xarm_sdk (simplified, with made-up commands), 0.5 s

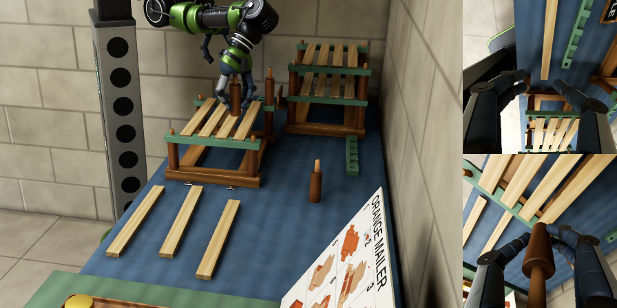R 141 -443 229, -1 3 -100, 97 26 0, 20, tips 0 -20 144, 12 17 146, -12 17 146. L 246 63 216, 1 -8 -100, 86 -50 5, 39, tips 0 29 145, 12 -28 146, -12 -27 146. Base. Camera -268 -1667 688, 28 86 -43, 95 -31 0
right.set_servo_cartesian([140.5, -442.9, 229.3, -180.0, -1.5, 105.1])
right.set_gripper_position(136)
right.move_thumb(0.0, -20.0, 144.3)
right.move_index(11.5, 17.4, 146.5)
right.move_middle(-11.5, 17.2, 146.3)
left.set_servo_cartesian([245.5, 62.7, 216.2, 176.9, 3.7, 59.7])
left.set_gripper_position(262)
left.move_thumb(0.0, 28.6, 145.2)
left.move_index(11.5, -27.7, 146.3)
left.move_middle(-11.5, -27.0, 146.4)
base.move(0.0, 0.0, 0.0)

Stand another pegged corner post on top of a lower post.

right.set_servo_cartesian([7.2, -386.9, 214.8, -178.0, -0.7, 82.9])
right.set_gripper_position(37)
right.move_thumb(0.0, -0.2, 136.6)
right.move_index(11.5, -1.4, 138.6)
right.move_middle(-11.5, 0.3, 139.5)
left.set_servo_cartesian([169.5, -6.5, 162.4, 174.9, 0.7, 30.6])
left.set_gripper_position(264)
left.move_thumb(0.0, 28.5, 145.2)
left.move_index(11.5, -28.2, 146.5)
left.move_middle(-11.5, -27.2, 146.4)
base.move(0.1, 0.1, 0.0)
